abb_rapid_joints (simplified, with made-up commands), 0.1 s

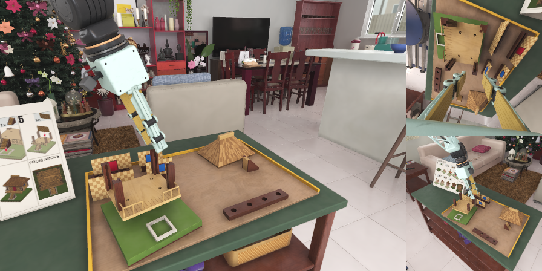R joints 53 39 92 -25 52 106, 440 -731 186, -27 -21 -94, 61 -79 0, 55. Torso joints 13. Base. Camera 302 -157 435, 0 -92 -39, -100 0 -1
MoveAbsJ [52.9,39.1,91.7,-25.3,51.9,105.8], v10, fine, tool0;
g_MoveTo 54.7;
Set_torso [13.1];
Set_base [0.0,0.0,0.0];

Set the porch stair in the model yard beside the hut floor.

MoveAbsJ [54.8,38.2,91.6,-23.6,52.2,92.5], v150, fine, tool0;
Set_base [-0.1,0.0,0.0];
